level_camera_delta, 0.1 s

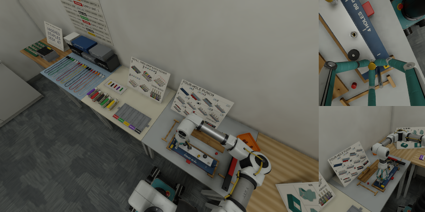R 140 962 275, 0 100 0, -100 0 6, 12, tips 0 -12 198, 10 6 198, -11 6 198. Base. Camera 1043, 0 85 53, 100 0 0

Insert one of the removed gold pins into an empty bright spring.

R500499500500500500488t500500499i499499500m501499500 B500500500
